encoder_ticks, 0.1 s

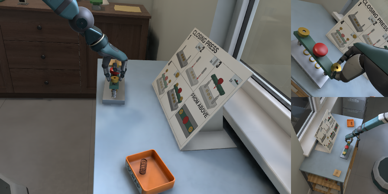R joints 15 28 106 9 0, 630 -133 103, 0 0 -100, 97 -25 0, 13, tips 15 26 124, 15 65 125, 6 44 63. Torso joints 485. Camera 287 -837 502, 49 71 -51, 85 -51 10
2214,2363,3259,2150,2048,13,15,26,124,15,65,125,6,44,63,485

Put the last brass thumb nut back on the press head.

2214,2366,3260,2146,2048,0,16,37,122,16,54,122,6,44,63,485
